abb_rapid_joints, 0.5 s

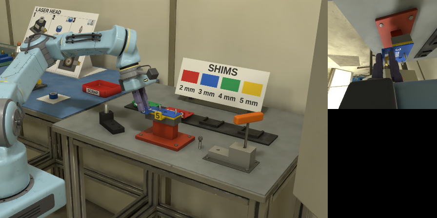R joints -39 80 -110 125 43 93 151, 430 -170 106, 1 -38 -93, 100 1 0, 13. Torso joints 473. Base. Camera -461 -858 522, 77 53 -35, 57 -82 2
MoveAbsJ [-38.6,80.3,-109.7,125.5,43.2,93.1,151.1], vmax, fine, tool0;
g_MoveTo 13.0;
Set_torso [472.6];
Set_base [0.0,0.0,0.0];

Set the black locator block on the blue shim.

MoveAbsJ [-43.3,71.5,-108.2,124.2,38.4,91.9,140.7], vmax, fine, tool0;
g_MoveTo 51.7;
